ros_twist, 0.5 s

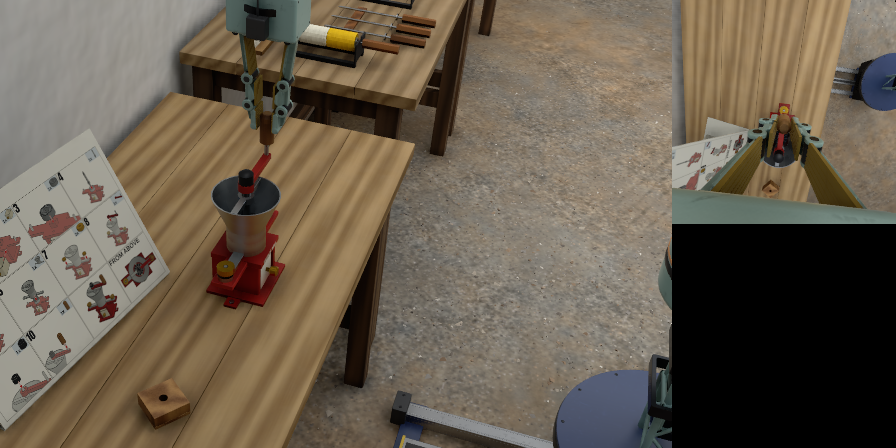R 897 241 296, 0 0 -100, -100 0 0, 25. Camera 446 1470 1078, 20 -77 -61, -95 -29 6

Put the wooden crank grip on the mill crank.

twist: {linear: {x: 0.000, y: 0.000, z: -0.022}, angular: {x: 0.00, y: 0.00, z: 0.00}}
gripper: {position: 0.015}
